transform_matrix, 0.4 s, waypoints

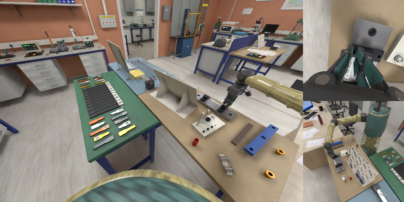R 894 -358 83, 0 0 -100, -75 66 0, 13. Base. Camera 131 26 622, 72 24 -66, 32 -95 0
matrix: -0.659 -0.752 -0.002 0.894 -0.752 0.659 0.004 -0.358 -0.002 0.004 -1.000 0.083; gripper: 0.013
base: 0.000 0.000 0.000

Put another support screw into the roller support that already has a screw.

matrix: -0.363 -0.932 0.000 0.845 -0.932 0.363 0.004 -0.336 -0.004 0.001 -1.000 0.114
